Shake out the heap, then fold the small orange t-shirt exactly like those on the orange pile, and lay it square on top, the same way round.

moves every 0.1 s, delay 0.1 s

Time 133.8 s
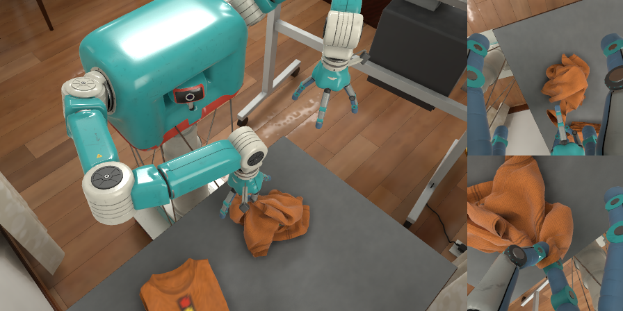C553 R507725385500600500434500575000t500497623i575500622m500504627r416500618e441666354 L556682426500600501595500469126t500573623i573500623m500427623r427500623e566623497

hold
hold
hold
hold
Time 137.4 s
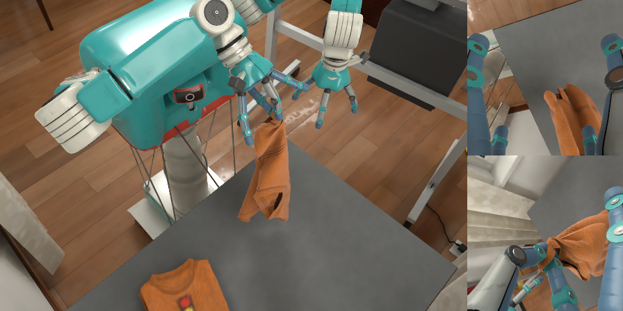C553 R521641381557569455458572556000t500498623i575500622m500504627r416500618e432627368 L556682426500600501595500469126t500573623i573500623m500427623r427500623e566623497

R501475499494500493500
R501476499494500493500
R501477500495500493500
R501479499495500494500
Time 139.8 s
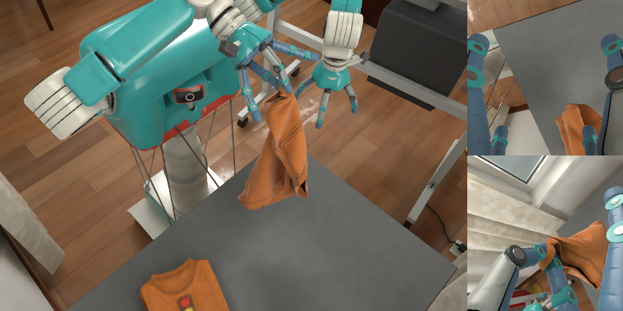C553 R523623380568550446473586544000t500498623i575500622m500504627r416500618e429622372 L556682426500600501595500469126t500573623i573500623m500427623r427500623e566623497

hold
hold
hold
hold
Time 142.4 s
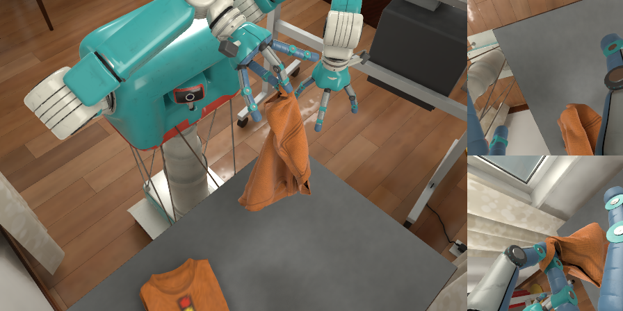C553 R523623380568550446473586544000t500497623i575500622m500504627r416500618e429622372 L556682426500600501595500469126t500573623i596500608m500427623r404500608e566623497

hold
L501499500498500502500t500496500m500504500
L503499499495500505500t500488500m500512500
L504500498494500507500t500488500m500512500
L505501498493500507500t500490500m500511500
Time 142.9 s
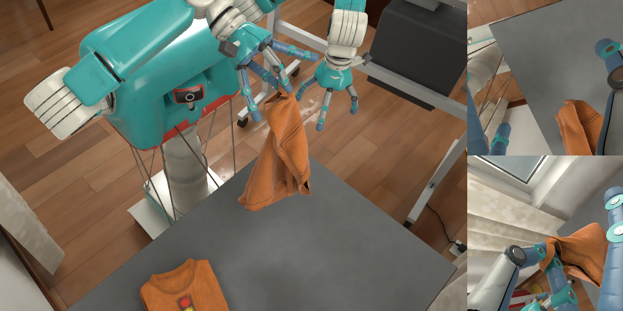C553 R523623380568550446473586544000t500497623i575500622m500504627r416500618e429622372 L557683425496600496595503469115t500564624i596500609m500436624r404500609e568624498

L505501497493500507500t500493500m500511500
L505500498493500508500t500495500m500511500
L505500498492501509500t500495500m500511500
L505500497492500509500t500494500m500510500
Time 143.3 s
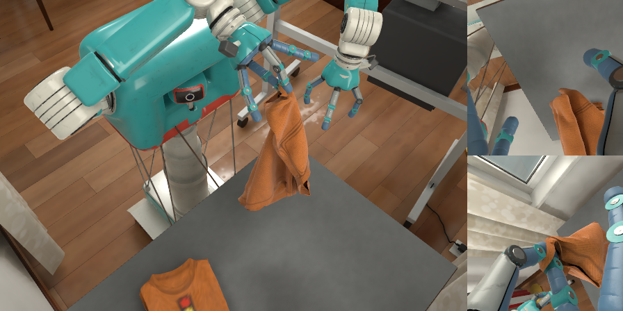C553 R523623380568550446473586544000t500497623i575500622m500504627r416500618e429622372 L559683424484598486594511468092t500555624i596500609m500449624r404500609e572628503

L505501497492500509500t500493500m500504500
L506501497492500508500t500492500m500504500
L506501498492500508500t500502500m500502500
L505500498492500508500t500495499i498500502m500516497r502500502
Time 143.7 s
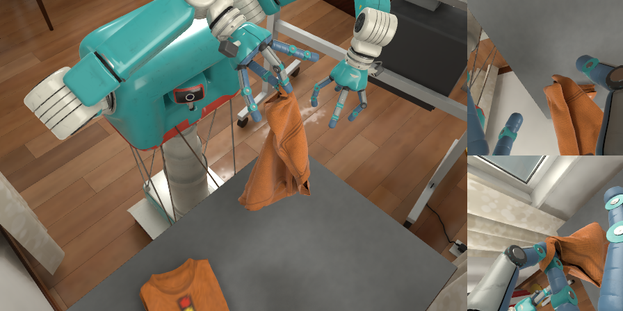C553 R523623380568550446473586544000t500497623i575500622m500504627r416500618e429622372 L561684422471592475592519466077t500547624i596500609m500456624r404500609e577633507

L504500498493500508500t500500499i500500499m500501500r500500499
L504501497493501508500t500496500
L504501497493501507500t500497500
L504500499495500506500i502500498m500497500r498500498
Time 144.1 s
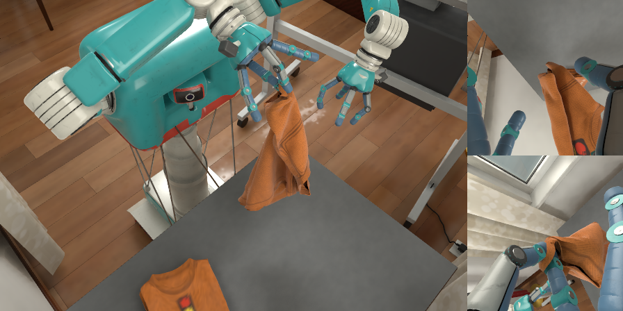C553 R522623380568550446473586544000t500497623i575500622m500504627r416500618e429622372 L563685420460585466589527463072t500545623i594500611m500459623r406500611e581638510

L501499500497500503500t500499500i502500498r498500498
Li502500498r498500498
Rm500450446
Li502500498r498500498
Li502500498r498500498
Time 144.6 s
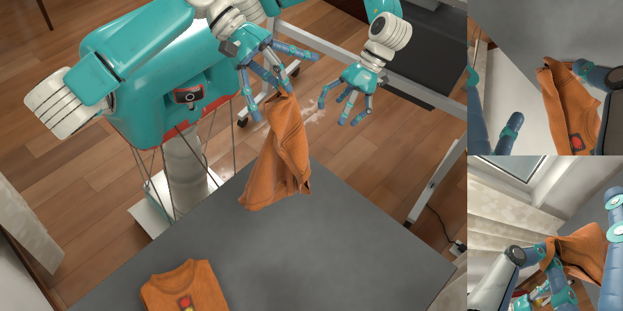C553 R523623380568550446473586544000t500497623i575500622m500504627r416500618e429622372 L564685419457582462588529462072t500543623i592500612m500457623r408500612e582641512

Li502500498r498500498
Li502500498r498500498
hold
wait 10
R490499494501500501500 L505499505501500499500
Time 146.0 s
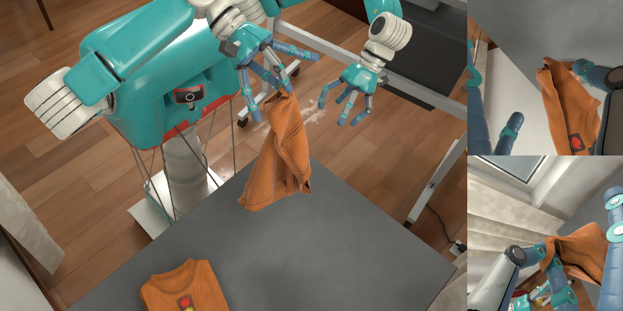C553 R523623380568550446473586544000t500497623i575500622m500504627r416500618e429622372 L564685420457582463588529462072t500543623i590500614m500457623r410500614e582641512

R481501486 L511499509502500498500
R478502483501500501500 L513498510503500497500
R479503485501500501500 L514498511503500496500
R481505486501500502500 L516499512503500496500
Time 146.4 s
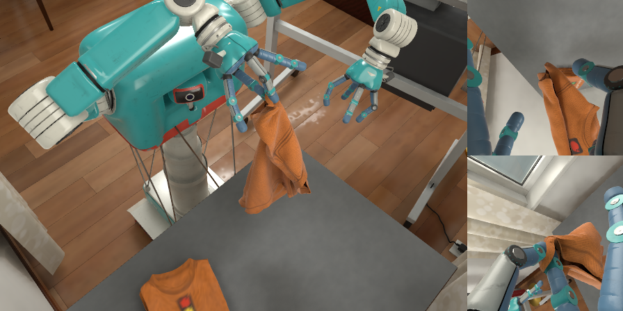C553 R515624374567551447471584545000t500497623i575500622m500504627r416500618e423624368 L569685423460585465589527462073t500543623i590500614m500457623r410500614e582641513

R482506487501500502500 L516499513503500496500e498496506
R484507489 L516499513503500496500
R486509491501501502500 L516499513504500496500
R490510494501500502500 L517500514504500496500
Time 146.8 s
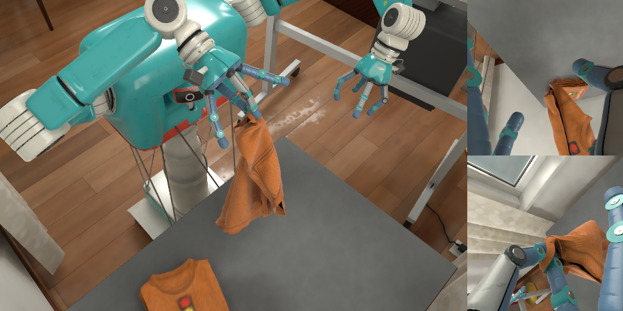C553 R508628368566553447470583546000t500497623i575500622m500504627r416500618e415628364 L576686428465588469590523464073t500543623i590500614m500457623r410500614e582640516

R493511496502500502500 L518500515504500495500
R496513498503499502500 L518500515504499495500
R499515501505499501500 L517500515504499495500
R502520503506498501500e496506495 L518501516504500495500
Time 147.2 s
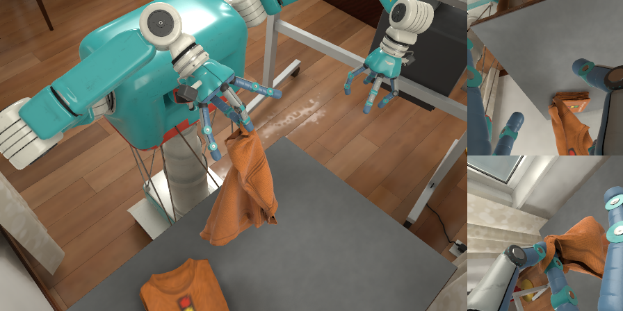C553 R506634367565557450467580549000t500497623i575500622m500504627r416500618e412630362 L584686434471592474592519466073t500543623i590500614m500457623r410500614e582640518

R503523504506498501500 L518501515504500495500
R503526504506498501500 L517501516504500495500
R504526505506498501500 L517501516504500496500
R505524506506498501500 L517501516504500496500
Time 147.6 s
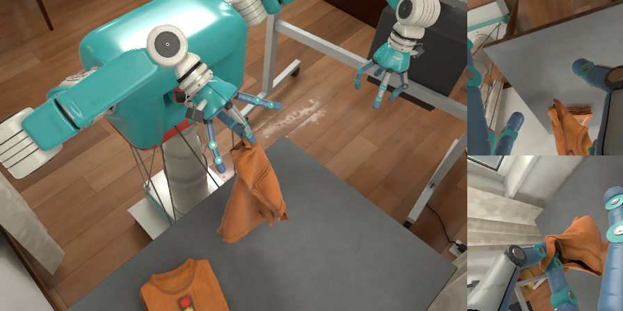C553 R507645368565562457465575555000t500497623i575500622m500504627r416500618e411634360 L592687441478595480593515466073t500543623i590500614m500457623r410500614e582640520

R506522507505498500500 L517502515504500496500
R507521507504498500500 L515503515503500497500
R509520508503498500500 L515505515502500497500
R511520510503499500500 L515507515502500497500
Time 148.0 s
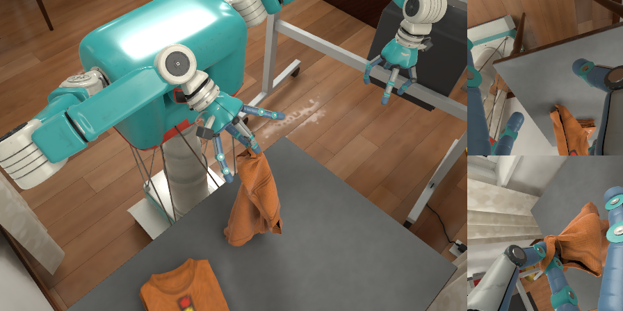C553 R511655371566565463463571560000t500497623i575500622m500504627r416500618e413638357 L600689448482597485594512467073t500543623i590500614m500457623r410500614e582640522

R512520511503499500500 L515507514502500497500
R513519511503499500500 L514507513502500498500
R514519512503498500500 L513508512502500498500
R515519513503498500500e515505500 L512509512502500498500
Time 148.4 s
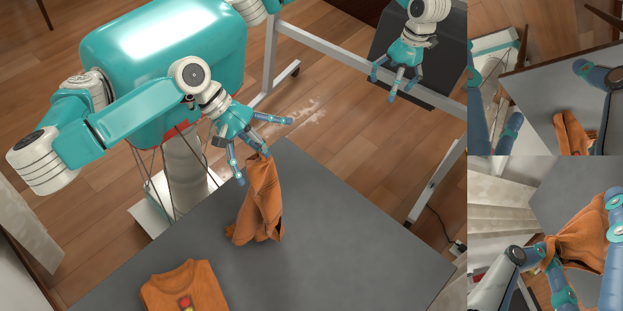C553 R516664375567567468462569562000t500497623i575500622m500504627r416500618e418641356 L607693453486598488594509467073t500543623i590500614m500457623r410500614e583642525

R516519513504499500500 L511508511502500498500e499500503
R517518514504499500500 L510507511502500498500
R517518514503499500500 L509506509501500498500
R518518514503499500500 L506504506
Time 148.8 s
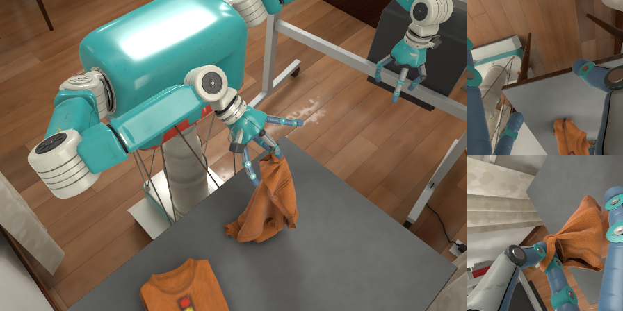C553 R524673381567569473460565565000t500497623i575500622m500504627r416500618e426644356 L612697458489599491594508467073t500543623i590500614m500457623r410500614e583643526

R519518516503499500500
R518518516503498499500
R517517514503498499500
R510510508
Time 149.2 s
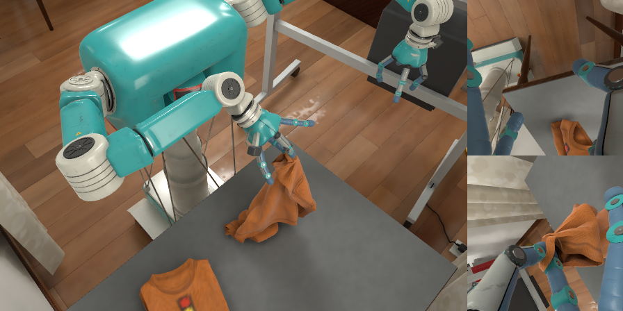C553 R532682387568569477459562567000t500497623i575500622m500504627r416500618e436648357 L613698459489599491594507468073t500543623i590500614m500457623r410500614e583644527

R503502503501500500500
hold
R499498501
hold
